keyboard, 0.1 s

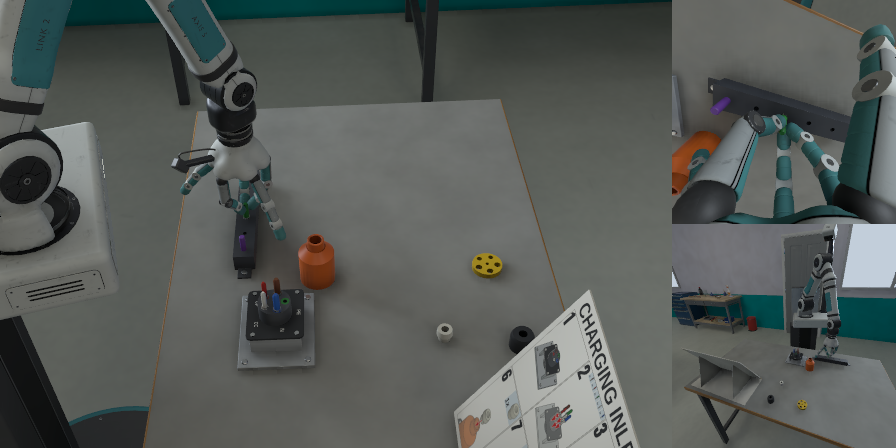R -191 971 1087, -1 100 0, 56 0 83, 4, tips 0 -10 146, 107 -34 134, 5 7 146, -7 9 146, -106 -34 135. Base. Camera 1035, -2 69 73, 100 3 0

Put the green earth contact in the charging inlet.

> r3 x1 index -2 1 1 little 1 0 1
